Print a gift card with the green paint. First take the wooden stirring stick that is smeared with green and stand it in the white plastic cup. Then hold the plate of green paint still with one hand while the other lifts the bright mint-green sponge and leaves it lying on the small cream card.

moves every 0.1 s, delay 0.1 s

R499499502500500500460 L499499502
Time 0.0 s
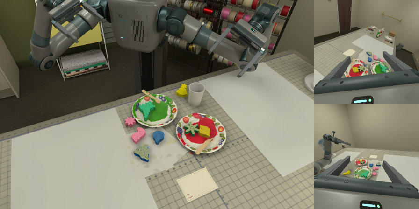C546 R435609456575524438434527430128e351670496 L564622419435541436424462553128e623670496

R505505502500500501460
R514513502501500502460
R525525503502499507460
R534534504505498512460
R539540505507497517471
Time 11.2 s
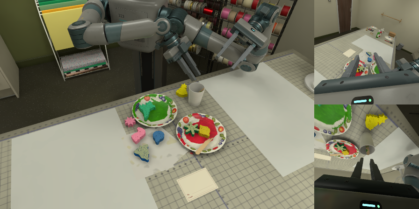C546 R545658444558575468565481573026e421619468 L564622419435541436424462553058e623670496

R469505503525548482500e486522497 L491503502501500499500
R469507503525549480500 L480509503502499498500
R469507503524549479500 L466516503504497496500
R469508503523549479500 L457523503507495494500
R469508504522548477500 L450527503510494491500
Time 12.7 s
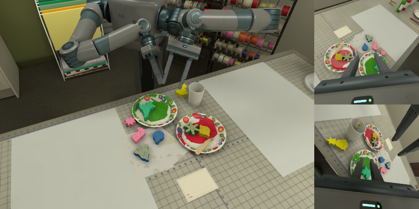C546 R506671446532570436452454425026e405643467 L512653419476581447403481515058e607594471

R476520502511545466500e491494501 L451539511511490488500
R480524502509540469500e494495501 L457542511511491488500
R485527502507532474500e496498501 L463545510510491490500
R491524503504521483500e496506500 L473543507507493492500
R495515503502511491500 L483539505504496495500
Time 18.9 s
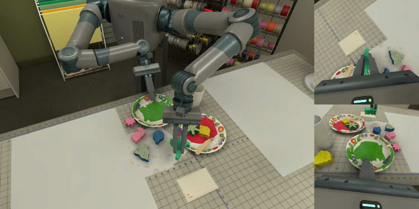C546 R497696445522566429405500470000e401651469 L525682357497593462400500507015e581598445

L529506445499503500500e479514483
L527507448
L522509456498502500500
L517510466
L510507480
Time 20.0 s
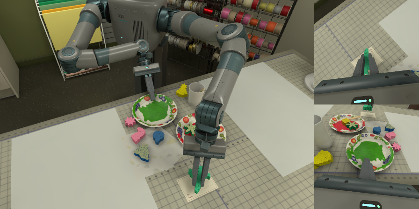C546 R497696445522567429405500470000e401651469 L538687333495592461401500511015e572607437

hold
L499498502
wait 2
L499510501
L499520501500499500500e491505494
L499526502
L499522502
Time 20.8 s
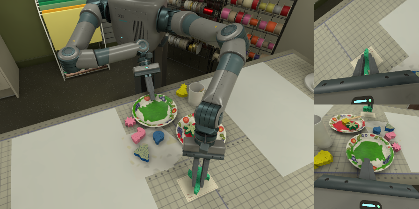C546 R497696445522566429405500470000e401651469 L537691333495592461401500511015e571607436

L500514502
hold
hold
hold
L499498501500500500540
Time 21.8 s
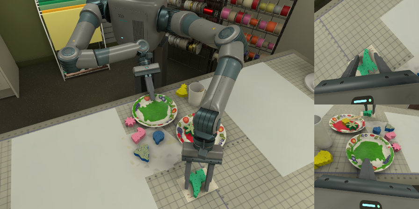C546 R497696445522567429405500470000e401651469 L537695333496592461401500510058e570608436

R499473505 L500468503
R498463508 L500461506
R498470508 L500468506
R498483505 L500482505
hold
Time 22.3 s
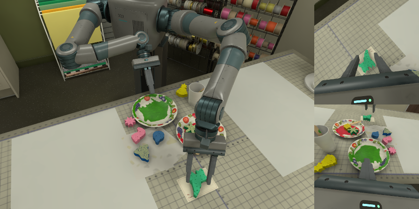C546 R497685447522567429405500470000e402645468 L537682335495592461401499510058e572602439

hold
hold
hold
R499490506500500500540e499491499 L500488504
R497482510500500500540e501475499 L500478506
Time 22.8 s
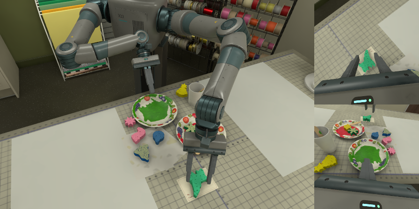C546 R497684447522567429405500470012e402644468 L538682334496592461401500510058e572601439

R496473515500500500540e500461498 L500467508e502489505
R495468517500500500530e500451500 L500462510e503488507
R495470517e498452501 L500463510
R495473514e500460503 L500468509
R496483510 L500479506
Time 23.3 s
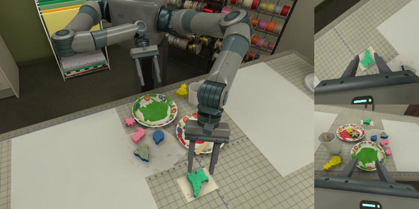C546 R495673452522567429405500470070e402626468 L538668337495592461401499510058e574595442

L500490504
R499497502
hold
L499498502
hold
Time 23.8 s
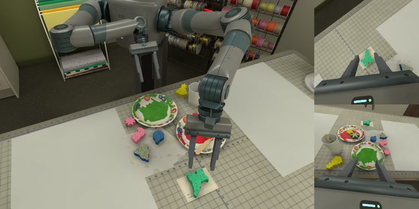C546 R494671453522567429405500470070e402623468 L538666338495592461401499510058e574594443

hold
hold
hold
hold
hold
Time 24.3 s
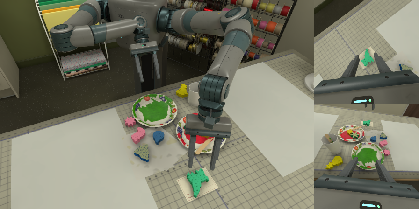C546 R494671453522567429405500470070e402623468 L538666338495592461401499510058e574594443

hold
hold
hold
hold
hold
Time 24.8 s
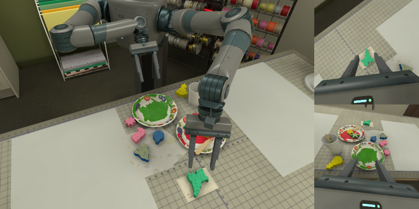C546 R494671453522567429405500470070e402623468 L538666338495592461401499510058e574594443

done
